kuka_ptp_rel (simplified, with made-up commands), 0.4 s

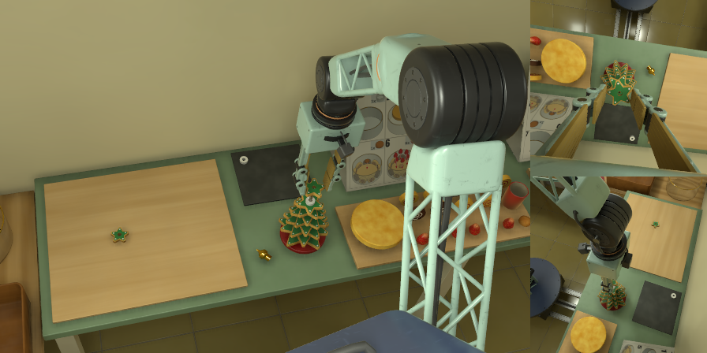R joints 4 27 110 1 42 -5, 716 -45 230, 0 1 -100, 0 100 1, 51. Torso joints 148. Base. Camera -92 374 1424, 57 -21 -80, -24 -97 8

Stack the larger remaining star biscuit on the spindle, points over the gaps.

PTP_REL {A1 0.08, A2 0.38, A3 0.08, A4 0.01, A5 -0.43, A6 -0.08}
GRIP(47.6)
